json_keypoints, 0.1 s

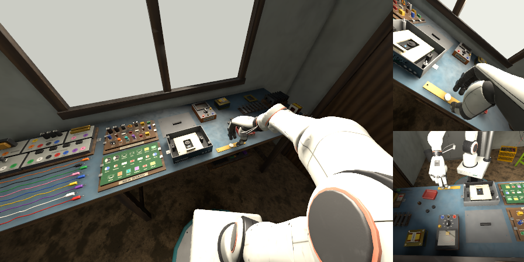R 510 -19 53, 1 0 -100, 91 42 1, 31, tips 21 40 177, 34 92 178, 9 93 178, -14 57 93, -30 56 84. Base. Head 4 45. Camera 21 162 606, 70 5 -71, 8 -100 0
{"arm": {"points": [508.5, -19.2, 173.1, 486.7, -29.7, 52.8, 532.9, -8.3, 53.3], "thumb": [21.1, 40.3, 176.8], "index": [33.8, 92.3, 178.0], "middle": [8.7, 92.8, 177.5], "ring": [-13.8, 57.3, 93.3], "little": [-30.4, 55.5, 84.1]}, "base": [0.0, 0.0, 0.000], "head": [0.076, 0.794]}

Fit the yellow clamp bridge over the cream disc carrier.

{"arm": {"points": [508.5, -19.1, 169.8, 486.7, -30.1, 49.6, 533.1, -8.4, 50.1], "thumb": [20.8, 39.8, 176.2], "index": [33.2, 92.5, 178.0], "middle": [9.4, 92.3, 177.5], "little": [-30.2, 55.5, 84.3]}, "head": [0.077, 0.794]}
